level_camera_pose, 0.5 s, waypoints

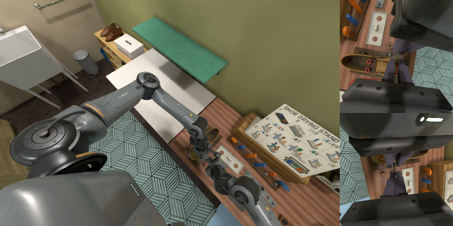R 242 721 19, 13 90 42, 62 -41 67, 5. L 213 727 52, 37 90 -24, -71 10 -69, 14. Base. Camera 922, 0 91 41, 100 0 0
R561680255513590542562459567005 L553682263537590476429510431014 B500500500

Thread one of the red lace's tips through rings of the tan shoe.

R561680255513590542562459567015 L553682263537590476429510430000
